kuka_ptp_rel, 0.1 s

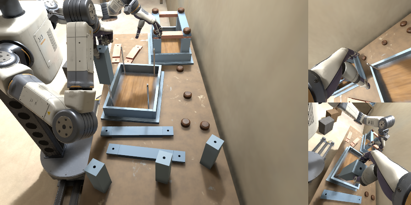R joints 75 38 -33 124 104 -99 6, 372 -104 378, 0 -1 -100, 19 98 -1, 44, tips 15 18 124, 24 77 125, 6 77 125, -11 42 56, -22 42 51. L joints 67 40 -46 114 50 -103 52, 557 180 281, 0 0 -100, -100 0 0, 96, tips 15 12 123, 21 -106 124, 4 -106 125, -13 -107 122, -28 -104 102. Torso joints 616. Camera 560 -798 821, 2 68 -73, 100 -3 -1

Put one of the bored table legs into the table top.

R: PTP_REL {A1 -0.35, A2 -0.50, A3 -0.32, A4 0.00, A5 -0.19, A6 0.36, A7 -0.52}
R: GRIP(29.5)
